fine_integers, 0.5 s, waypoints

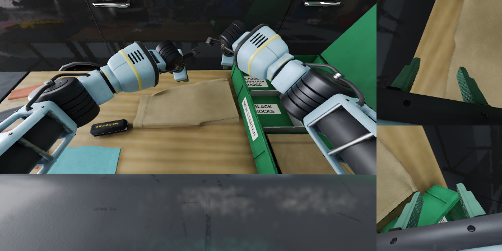R 786 -187 130, 61 -18 -77, 76 -13 63, 58. L 723 17 106, 62 -23 -75, -79 -20 -58, 63. Base. Head 0 58. Camera 163 1 519, 53 0 -85, 0 -100 0
78618,-18711,13043,19521,16069,5105,5809,72272,1690,10634,-20420,18030,-9546,6314,0,0,0,20,10100

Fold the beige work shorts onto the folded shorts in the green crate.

76524,-15773,12303,22631,13639,6497,6403,64390,1849,9935,-24138,13509,-9699,6614,9,-4,0,24,10093
